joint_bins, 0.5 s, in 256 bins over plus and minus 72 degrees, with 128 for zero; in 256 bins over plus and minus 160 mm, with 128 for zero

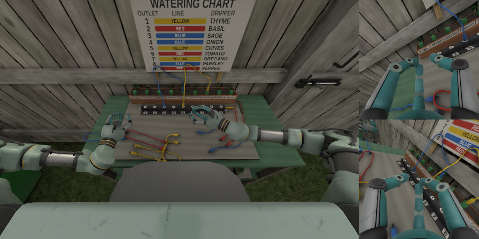R joints 57 53 -95 116 -55 -24 -136, 511 -77 162, 63 77 -14, 76 -64 -9, 17, tips 0 -34 146, 8 4 147, -6 3 146. L joints 63 63 -120 132 -16 -100 -122, 480 295 163, 99 0 -10, 0 -100 0, 17, tips 0 34 147, 8 -4 147, -6 -3 146. Torso joints 429. Base. Head 0 53. Camera 99 0 636, 60 0 -80, 0 -100 0

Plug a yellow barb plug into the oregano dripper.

150 114 130 114 100 203 117 28 128 128 128 128 128 128 128 128 128 128 128 128 128 128 128 128 29 128 128 128 128 128 128 128 128 128 128 128 128 128 128 128
